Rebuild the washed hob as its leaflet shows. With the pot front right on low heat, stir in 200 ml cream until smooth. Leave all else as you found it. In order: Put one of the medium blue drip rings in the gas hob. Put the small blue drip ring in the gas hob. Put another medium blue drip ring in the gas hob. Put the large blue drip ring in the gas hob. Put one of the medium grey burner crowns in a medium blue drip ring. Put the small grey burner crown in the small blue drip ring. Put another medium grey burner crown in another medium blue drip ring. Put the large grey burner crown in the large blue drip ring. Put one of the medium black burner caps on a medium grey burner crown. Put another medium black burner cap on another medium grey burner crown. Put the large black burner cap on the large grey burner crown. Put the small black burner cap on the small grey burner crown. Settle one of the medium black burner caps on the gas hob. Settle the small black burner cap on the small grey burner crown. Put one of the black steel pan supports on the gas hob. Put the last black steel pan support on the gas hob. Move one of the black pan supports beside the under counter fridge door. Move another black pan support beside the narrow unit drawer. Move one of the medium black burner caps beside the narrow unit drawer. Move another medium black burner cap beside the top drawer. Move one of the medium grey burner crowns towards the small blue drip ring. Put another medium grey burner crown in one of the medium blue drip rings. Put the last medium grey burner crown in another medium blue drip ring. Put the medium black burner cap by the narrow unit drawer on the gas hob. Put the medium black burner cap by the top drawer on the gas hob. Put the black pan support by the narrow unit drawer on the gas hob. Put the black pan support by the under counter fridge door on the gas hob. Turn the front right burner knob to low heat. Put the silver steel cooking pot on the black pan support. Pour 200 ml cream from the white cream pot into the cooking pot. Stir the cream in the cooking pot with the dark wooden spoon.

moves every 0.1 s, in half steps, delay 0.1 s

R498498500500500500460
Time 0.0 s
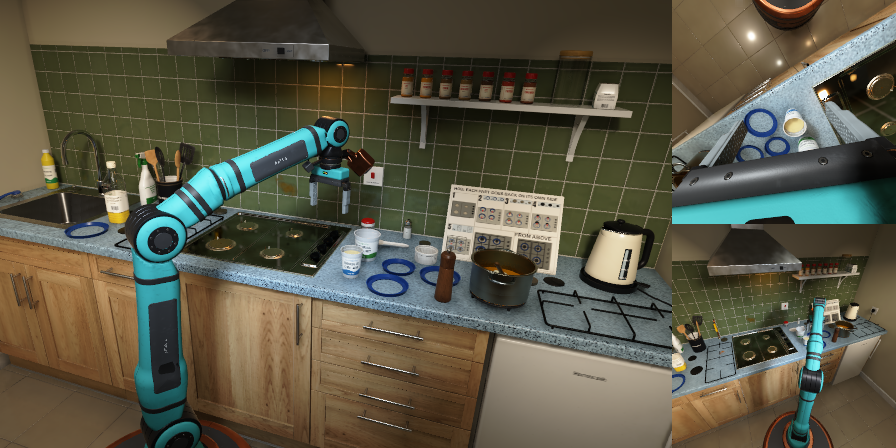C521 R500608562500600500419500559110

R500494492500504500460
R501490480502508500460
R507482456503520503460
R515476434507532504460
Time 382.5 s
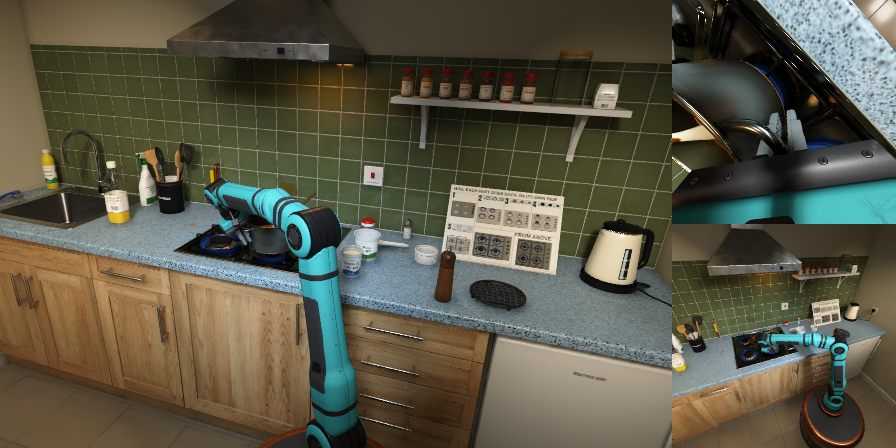C521 R424666623533591525426541447010

R492504492493500504500
hold
R497514495489500512510
hold
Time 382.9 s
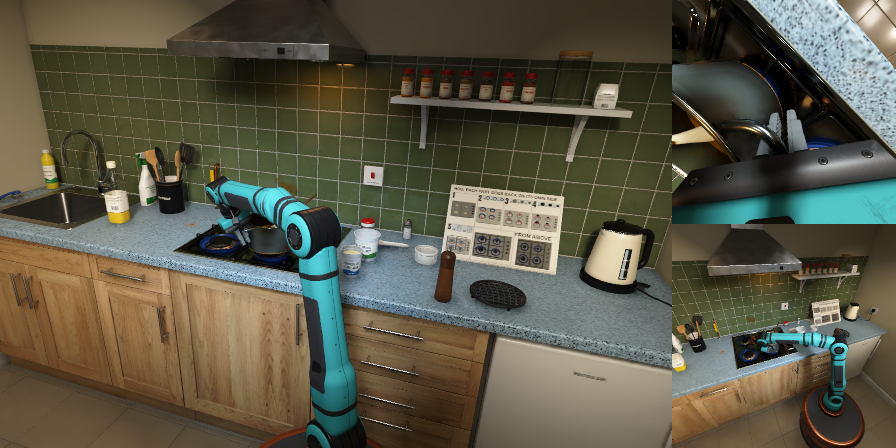C521 R422666623529593522424536446011

hold
R500506498498498501500
hold
hold
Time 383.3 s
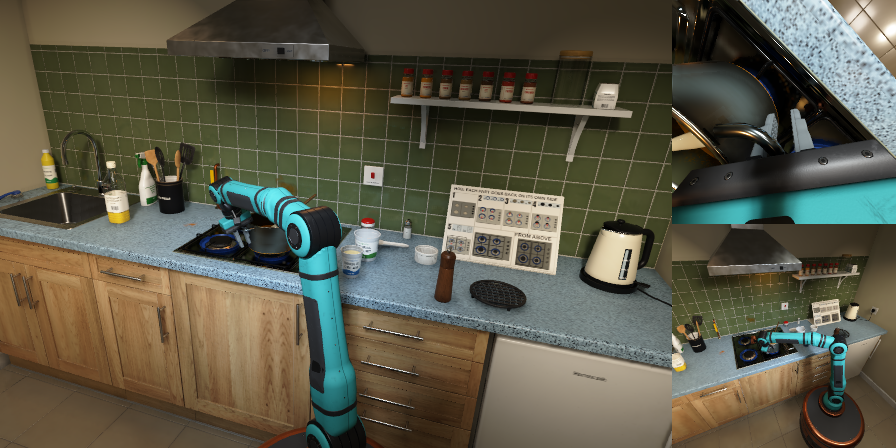C521 R422667622525595518423531445020

R500498498
hold
hold
R495484495500500502500
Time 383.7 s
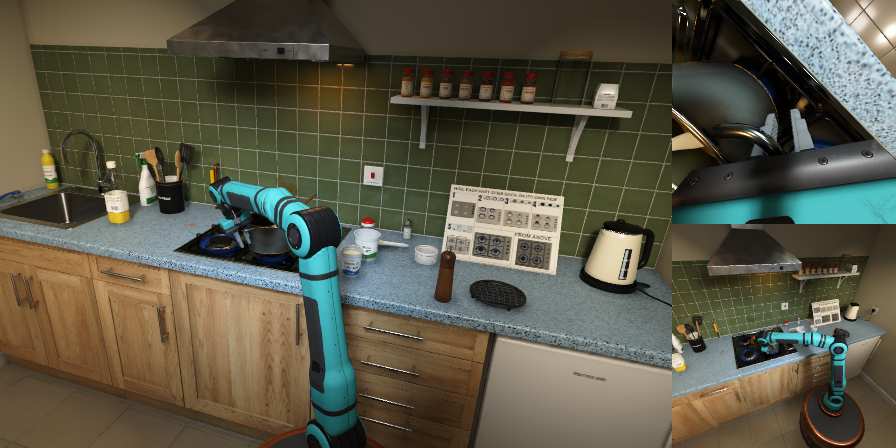C521 R422668622525595518423531444020

R490468489499500504500
R484438483
R480416481
R476400480
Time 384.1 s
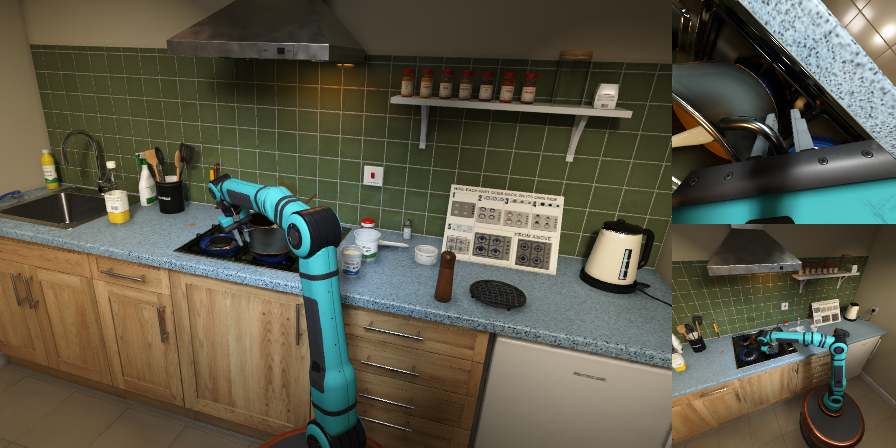C521 R421664622524596517423529444021

R476394480
R485394478500502500500
R503400472503504503540
R547426462511508507540
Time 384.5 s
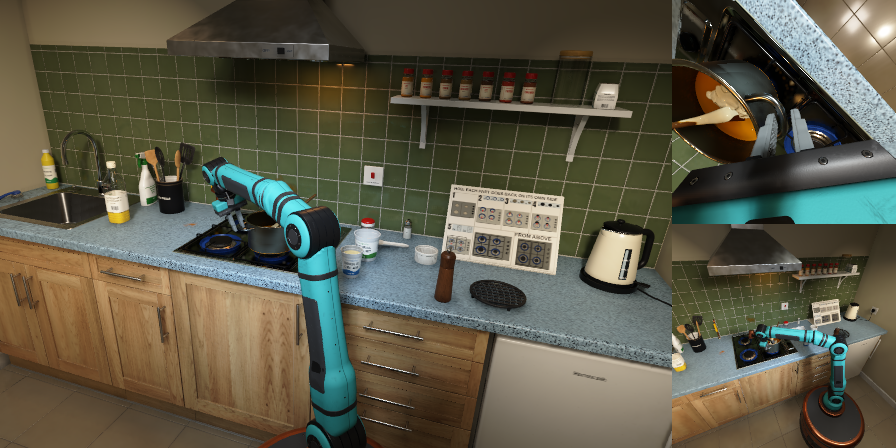C521 R417648619523596517422529444021

R595454450520512511540
R639474440527516515537
R660484437531520518500
R667488435532520520500
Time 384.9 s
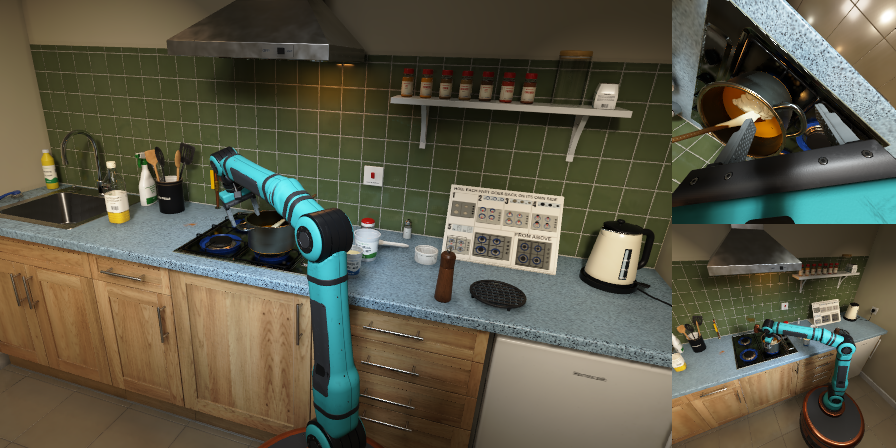C521 R429639612520595524418529451092

R669488435532522520500
R669488433532520520500
R669488433532520519500
R669488433532520519500
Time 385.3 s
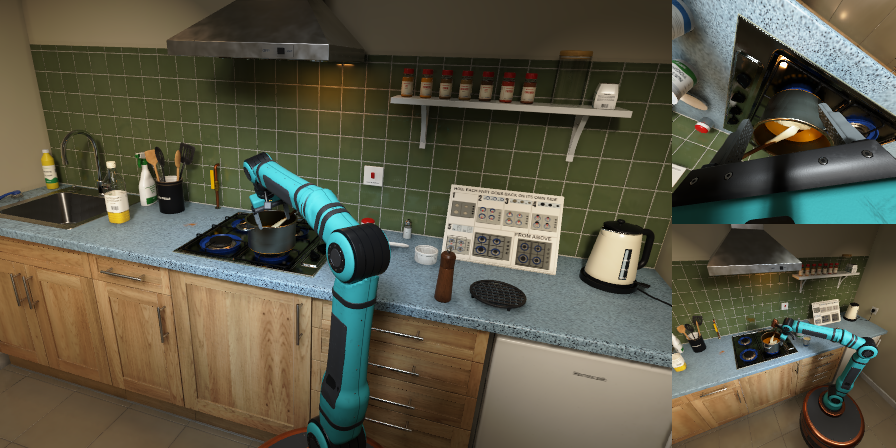C521 R456637602512591538410527466092

R669486433532522519500
R667486435531520518500
R663486436531520518500
R649488441527518515500
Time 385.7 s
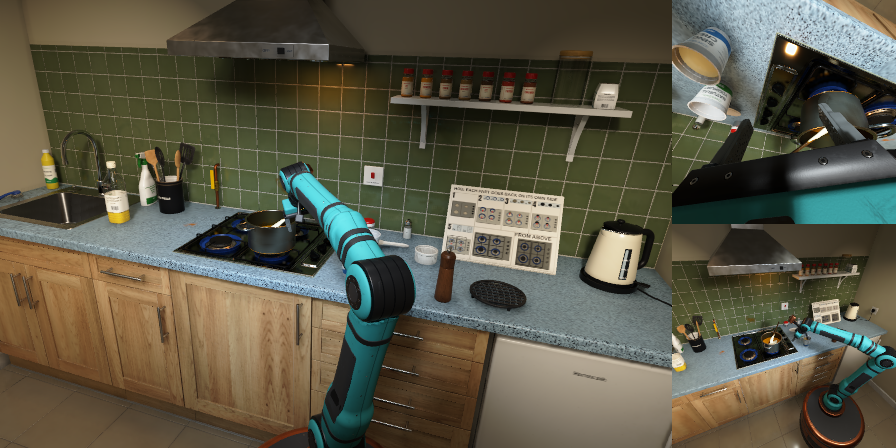C521 R483635592508585553404521481092

R635490447526518513500
R623496453524516512500
R615528463530520512500
R604568471534522513500
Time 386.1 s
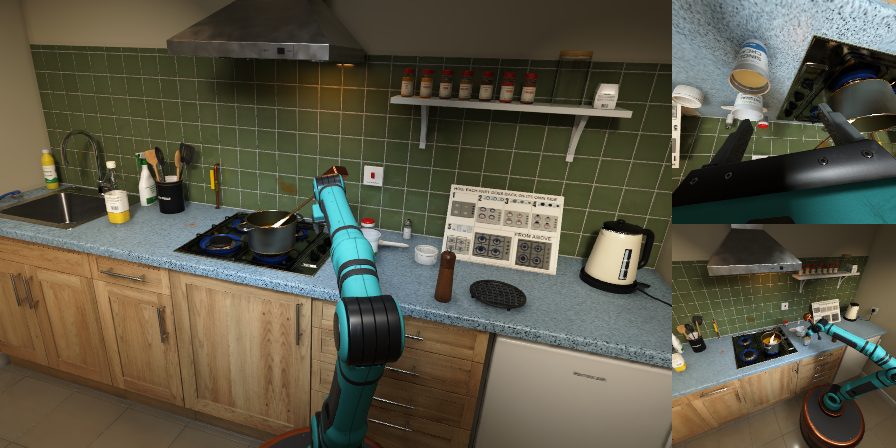C521 R506634583506577564401513493092

R578602485534522511500
R549616500531520508500
R525600517522514503500
R512572526
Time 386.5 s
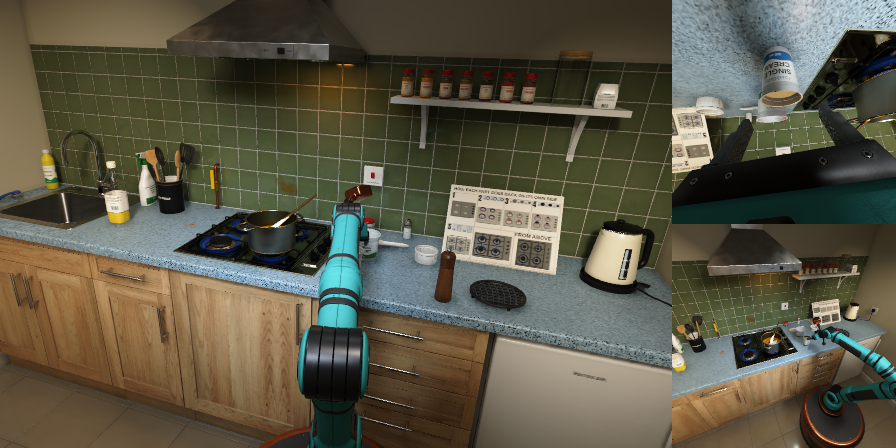C521 R520647580509564576400506506092

R504540524
hold
hold
hold
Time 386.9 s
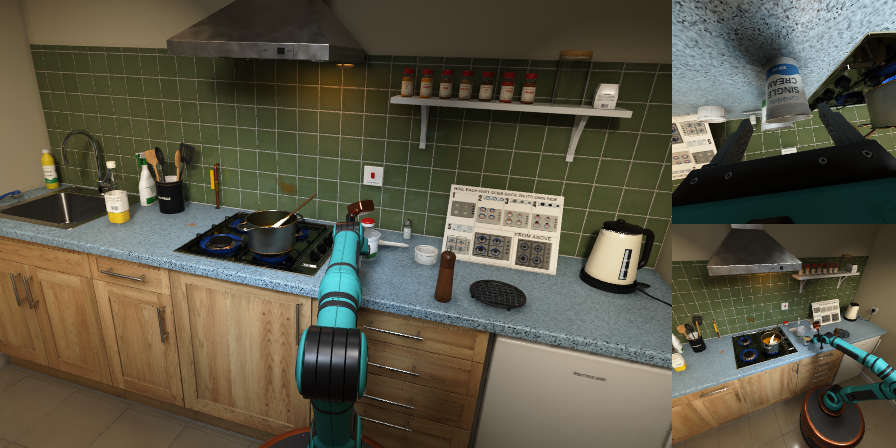C521 R521656583511560579401505510092

hold
hold
hold
R500500502
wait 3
R500510506500500502500
R500524515497500503500
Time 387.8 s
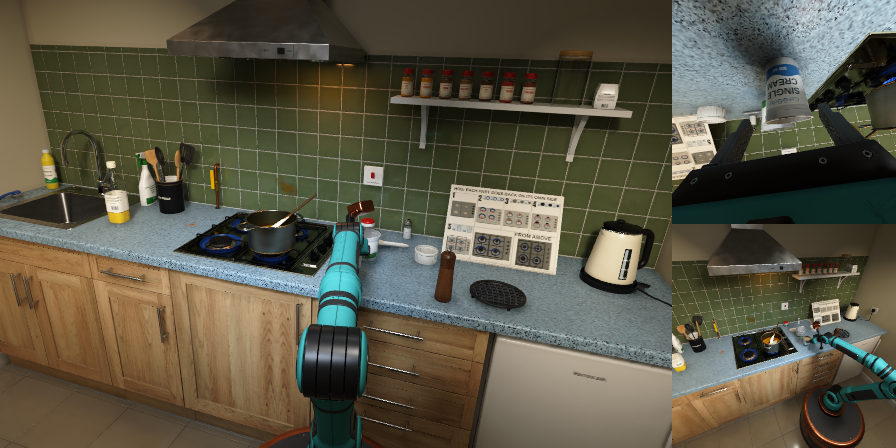C521 R521656584511560579401506510092

R501546529494502507500
R500562541494502509500
R500566548494502509500
R501558546496500507500
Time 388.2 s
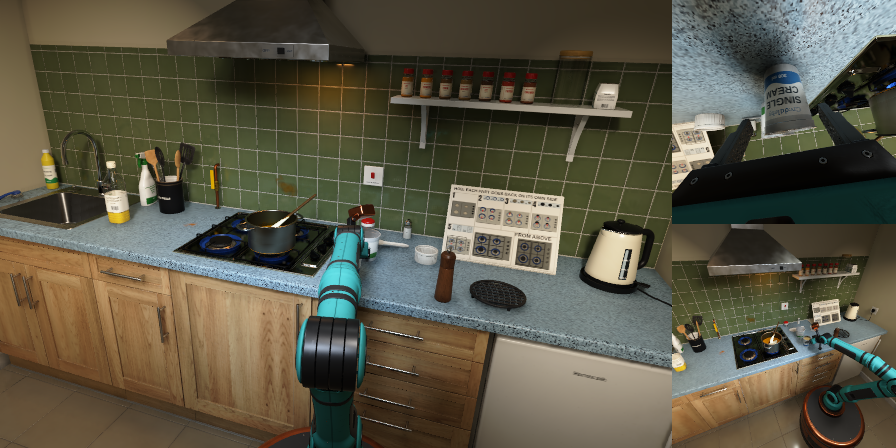C521 R522662587510563577401503510092

R502546542
R502534533
R500520523
hold
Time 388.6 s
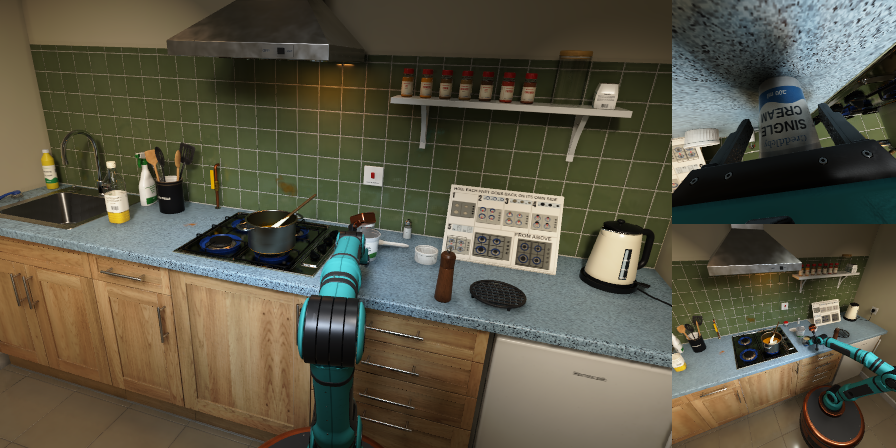C521 R522671594508564576401500510092

hold
hold
R499498498500500500496
hold
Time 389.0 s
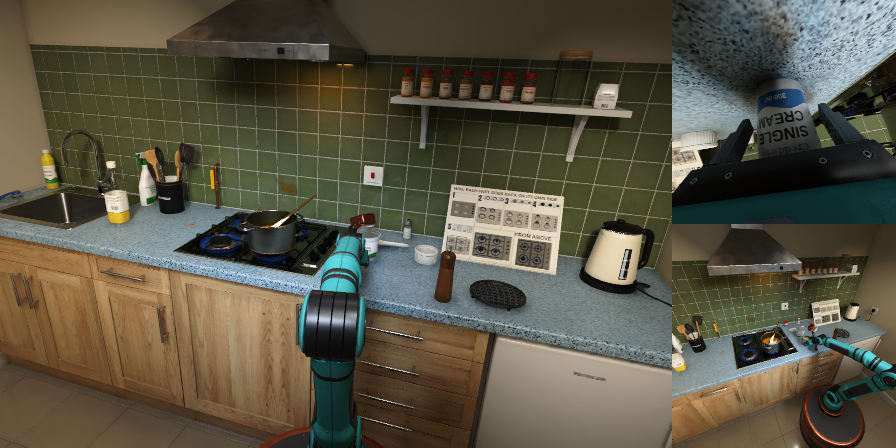C521 R522672596508564576401500510092

R500500500500500500496
R500500500
R500500500500500500496
hold
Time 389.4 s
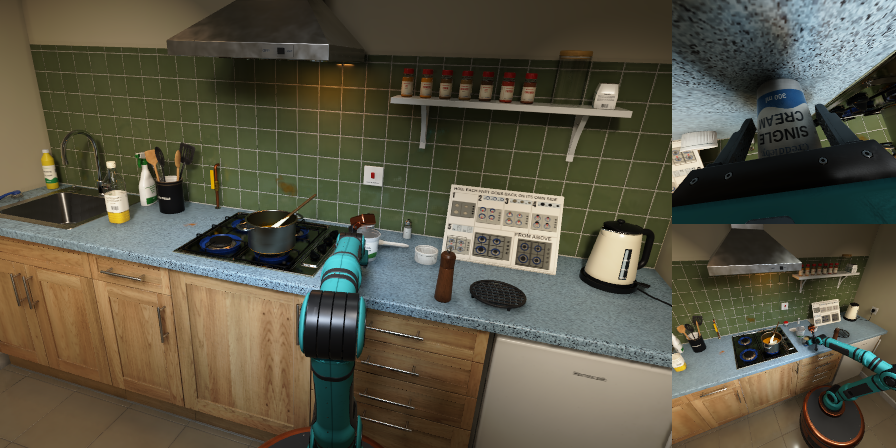C521 R522672596508564576401500510084

R499498498500500500496
hold
R498498500500500500496
hold
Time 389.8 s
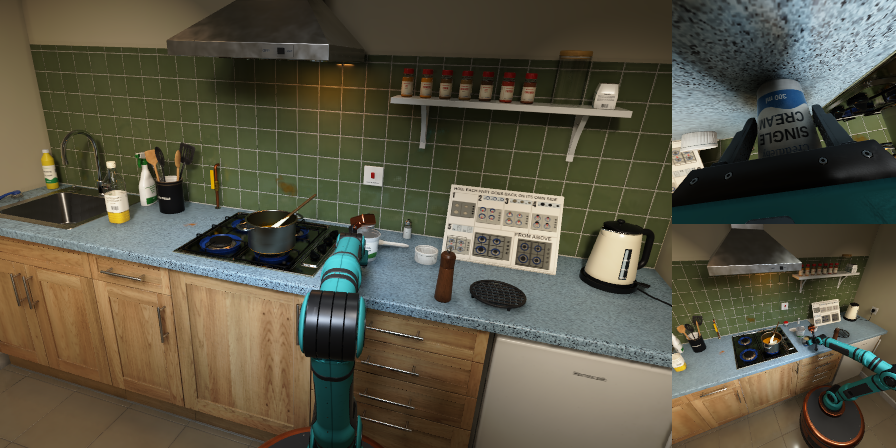C521 R522672596508564576401500510076

R500498500500500500496
hold
R500498498500500500496
hold
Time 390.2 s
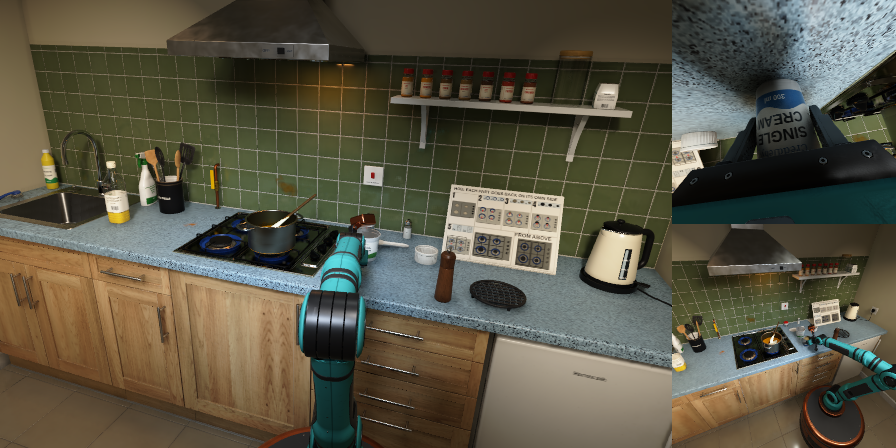C521 R522672596507564576401500510069

hold
R498498500
R498498500500500500496
hold
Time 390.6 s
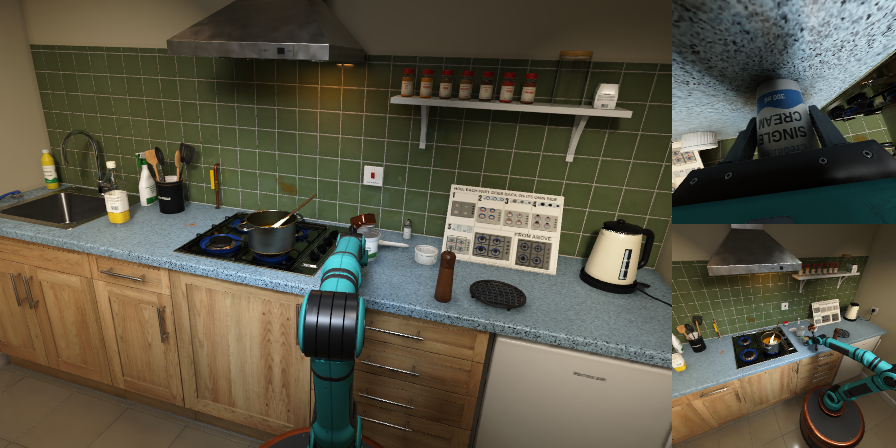C521 R522672596507564576401500510067

hold
R498488500
R498476500
R491456504
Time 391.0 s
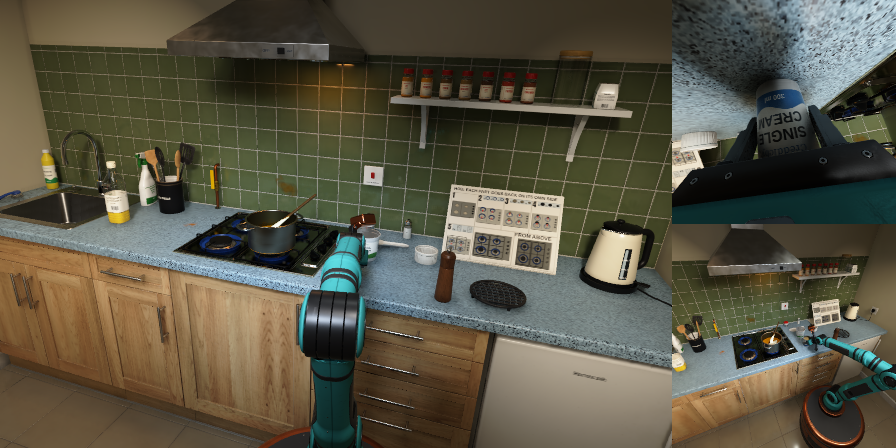C521 R522672596507564576401500510067

R479442509500498500500
R453434521500496500500
R427432535501492502500
R405432548501490504500
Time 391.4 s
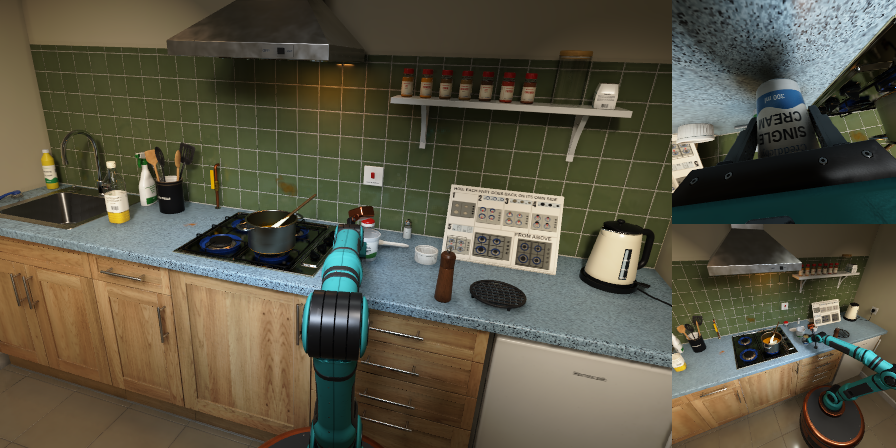C521 R519665597507565576400500509067

R391430555500488506500
R382430559500486506500
R378428560500486506500
R378428560500486506500
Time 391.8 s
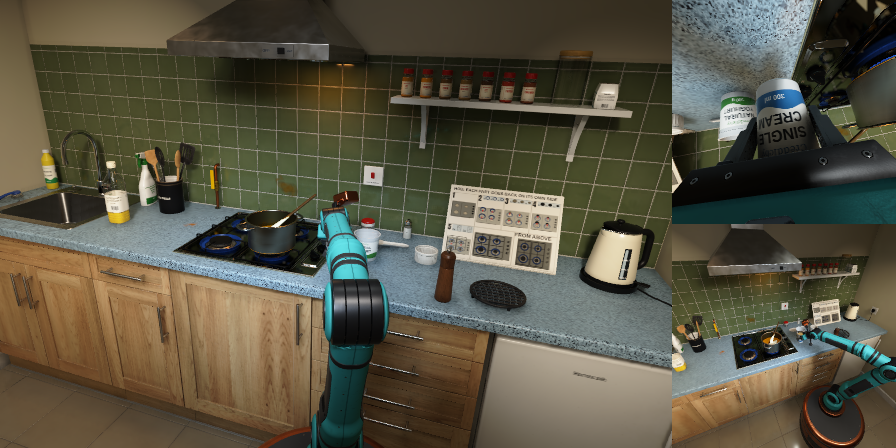C521 R504654606501565576400497504067

R378428560500486506500
R378428560500486506500
R378430560502486509500
R375434561502486509500
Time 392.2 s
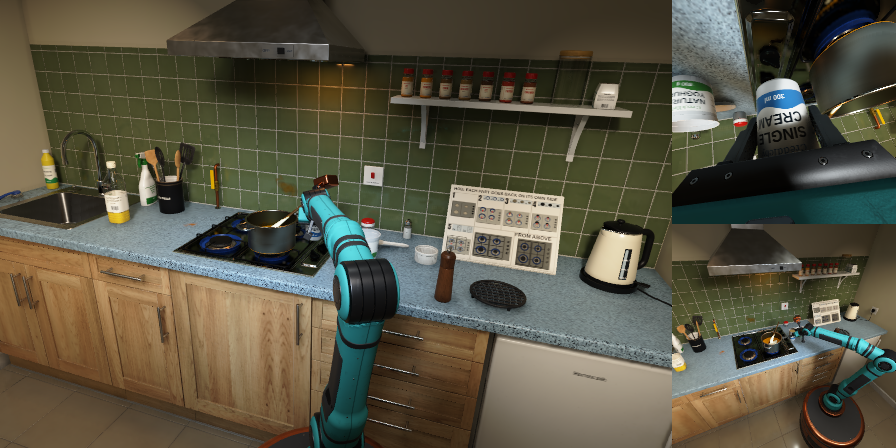C521 R485643615494565576400495497067

R373440563502486509500
R370452564500486506500
R368466564500486506500
R373480563500486506500
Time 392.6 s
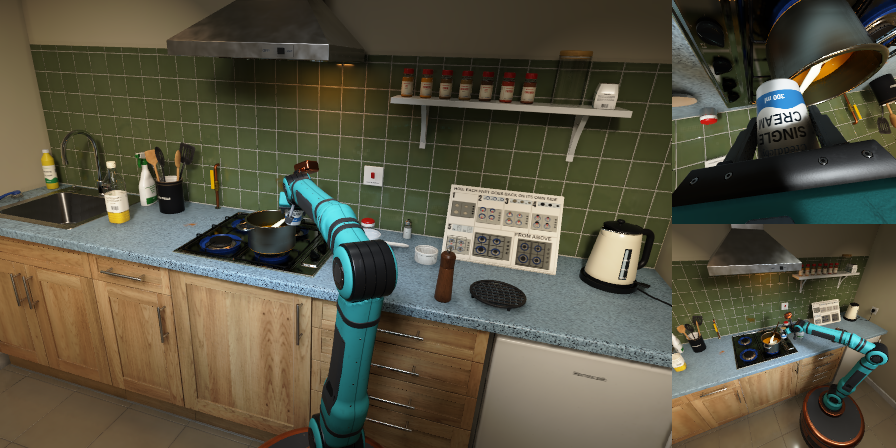C521 R465633626486564575401491490067

R380492558500486506500
R397502550500488506500
R413506542500490506500
R435508529
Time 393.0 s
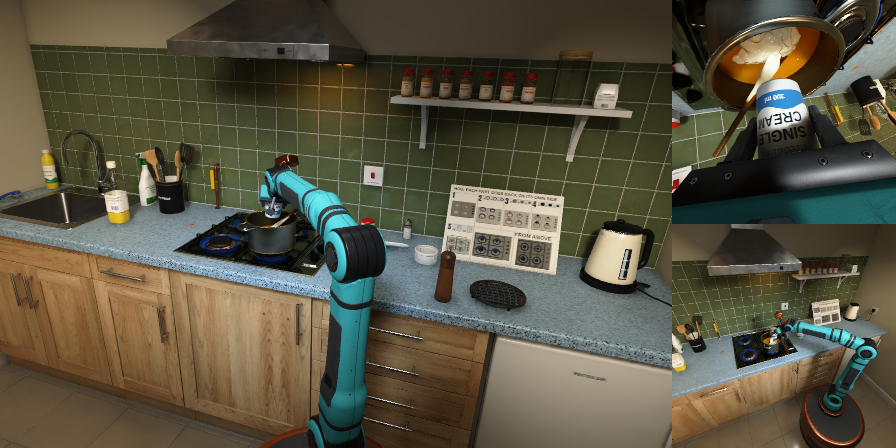C521 R445632636479564574402488483067

R454506519
R475502510
R489500503502498500500
hold
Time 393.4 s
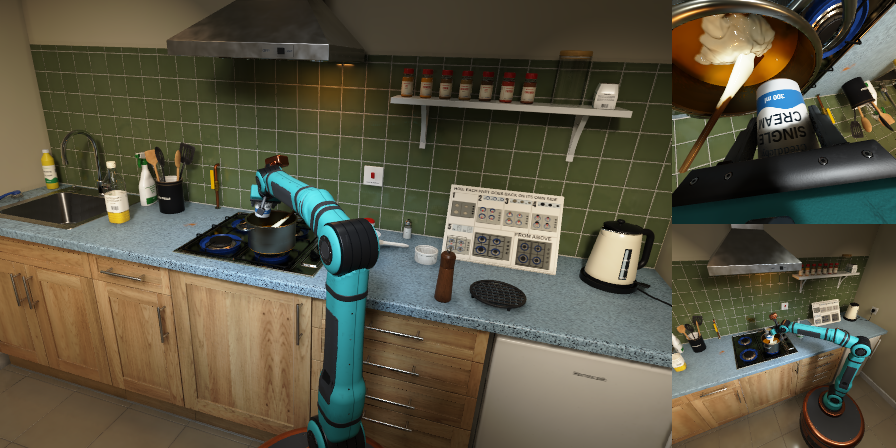C521 R436633640476564573403486480067

hold
R501496496500500500506
hold
hold
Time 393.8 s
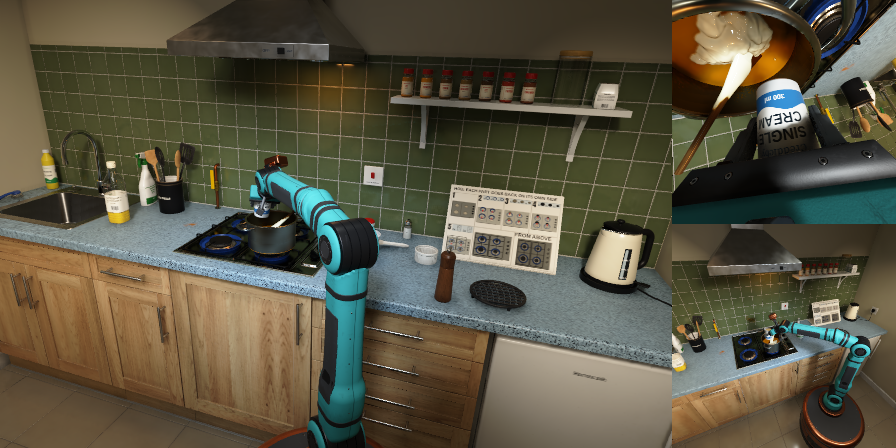C521 R436634641475564573403486479067

hold
hold
hold
hold
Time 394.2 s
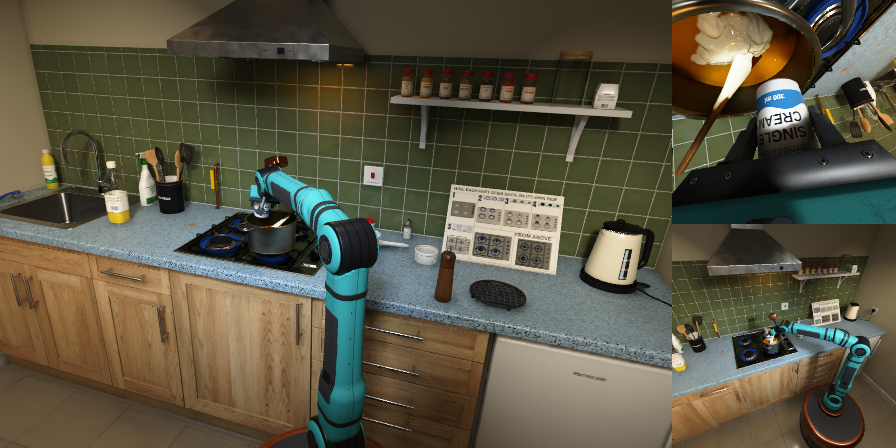C521 R436634641476564573403486480066

R501494494
hold
hold
hold
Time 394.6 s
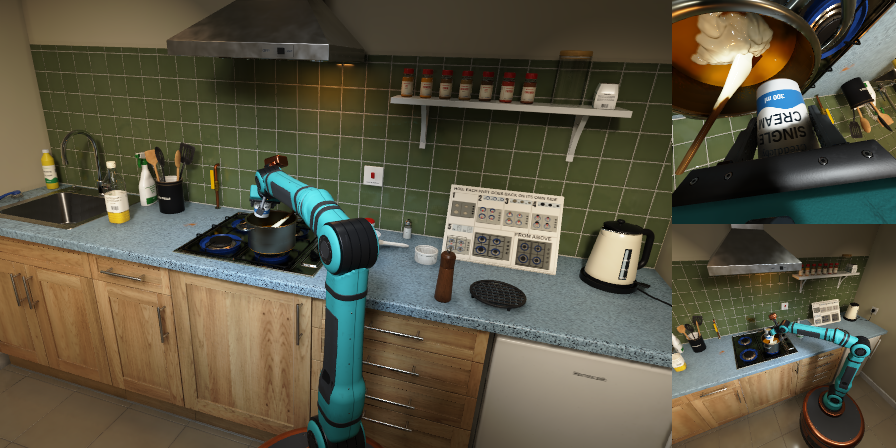C521 R436634640476564573403486480066

R501496496
hold
hold
hold
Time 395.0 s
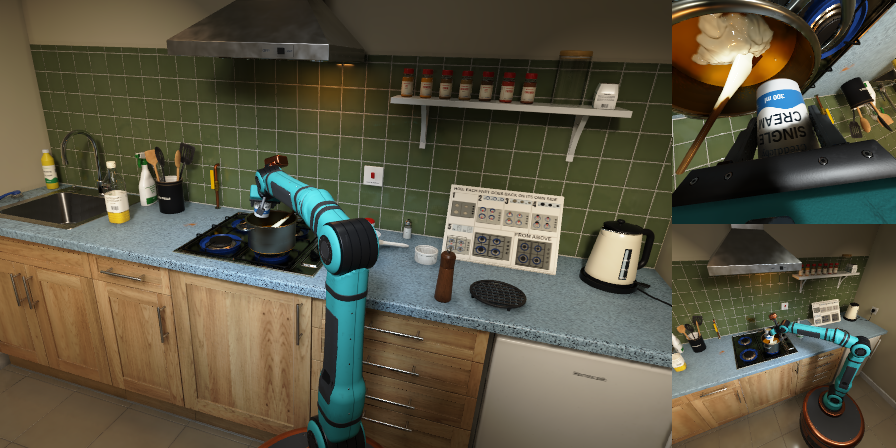C521 R436633640476564573403486480066

hold
hold
hold
hold
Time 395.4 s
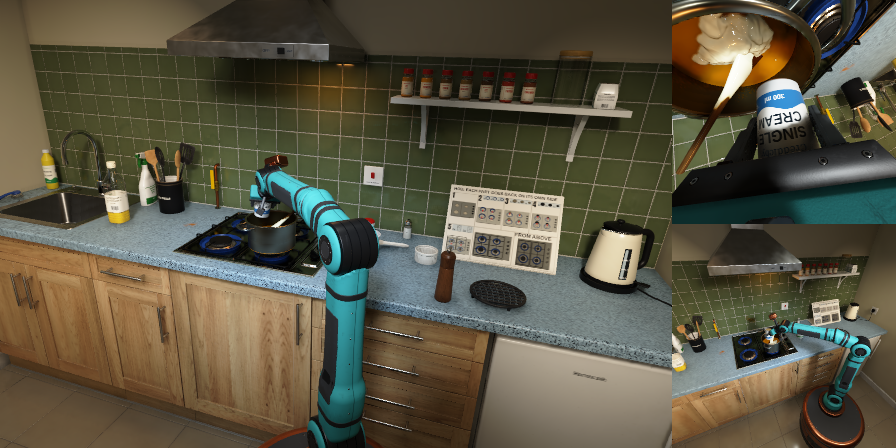C521 R436633640476564573403486480066

hold
R495496495499500512500
R491496494497500522500
R485496494493500535500
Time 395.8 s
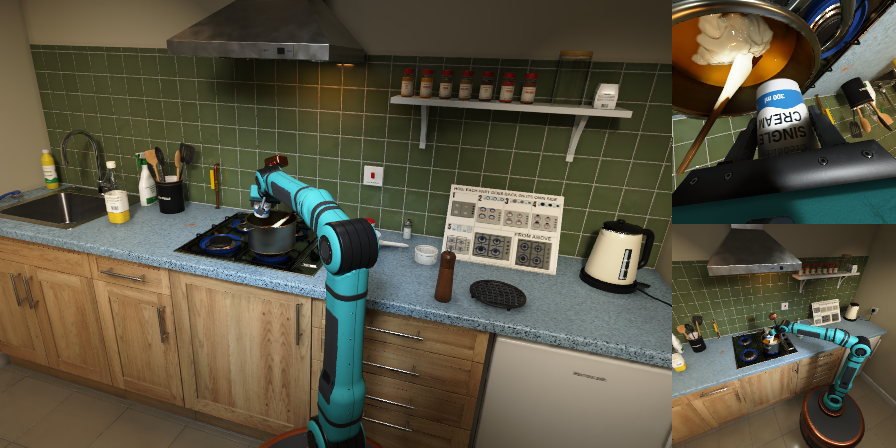C521 R436634640475564573403485480066

R483494494491500543500
R481492493490500549500
R483488494490500549500
R487486493491500543500
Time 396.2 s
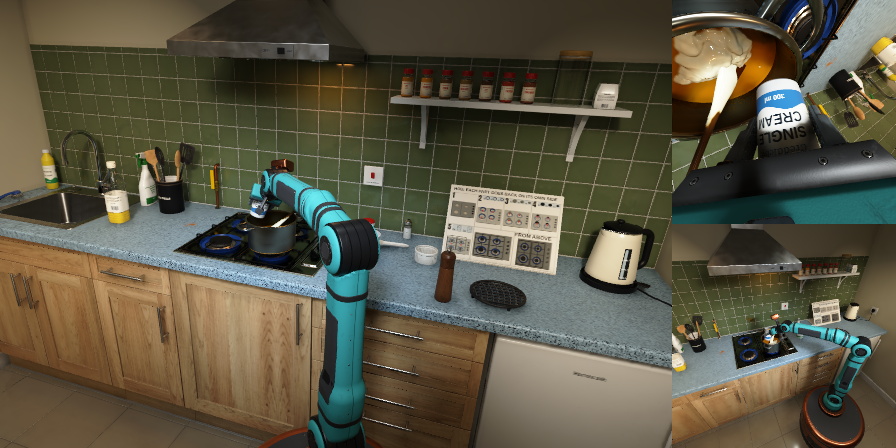C521 R433634640461560570409464481066

R491484494493500535500
R493488494495500528500
R495488495496500526500
R495490497496500524500
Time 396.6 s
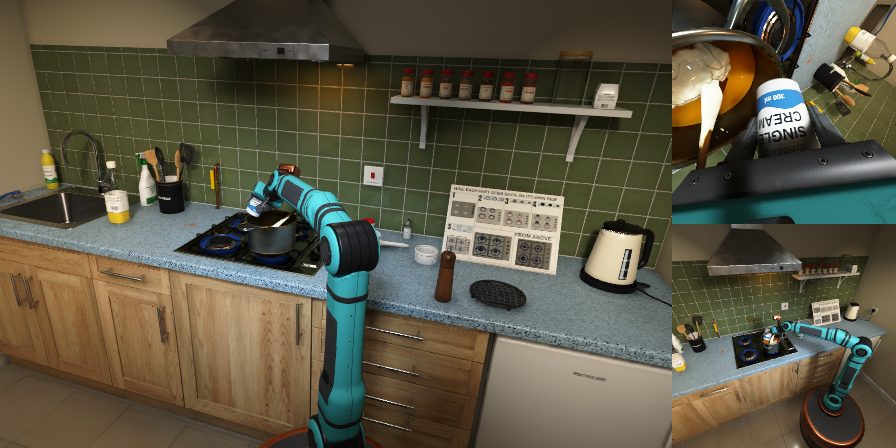C521 R431632639449554567419444483066

R495488497496500526500
R497488495496500526500
R497488495496500526500
R499492496496500524500
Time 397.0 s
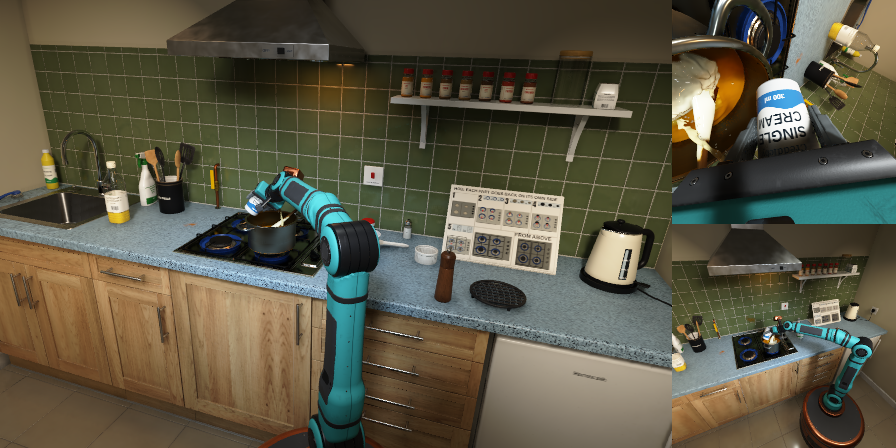C521 R430631639442548566427433485066

R497494495496500524500
R499498498496498524500
R499498496496500526500
R500500498496500526500
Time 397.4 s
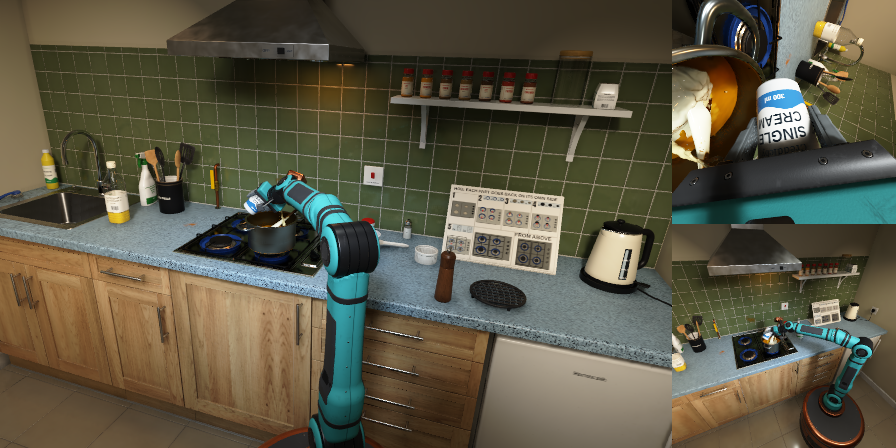C521 R430630639436541565437423487066

R501500496496500526500
R501500496496500524500
R501500496496500524500
R501500496496500524500
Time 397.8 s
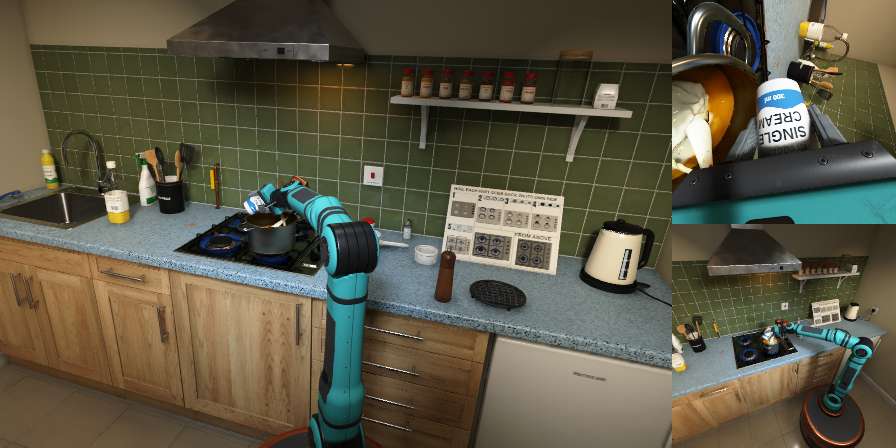C521 R430631639431534564449415489066

R502500499496500524500
R502500499494500525500
R504500499494500523500
R503498497495500521500
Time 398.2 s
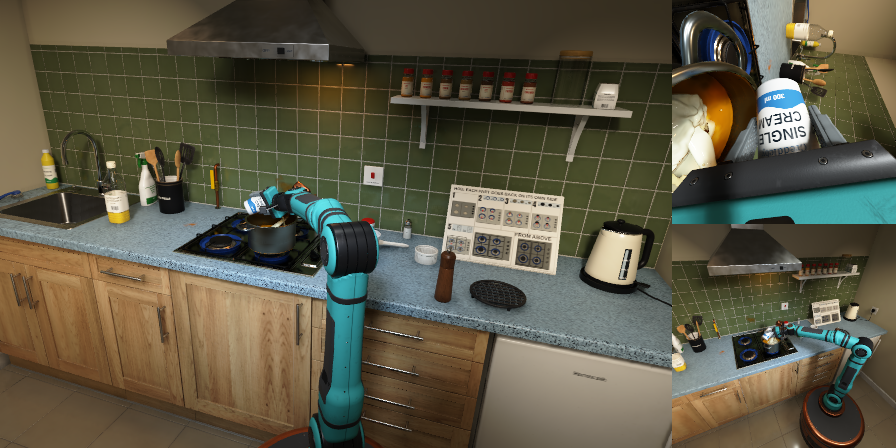C521 R430631639427526563461408492066

R503496497498500518500
hold
hold
hold
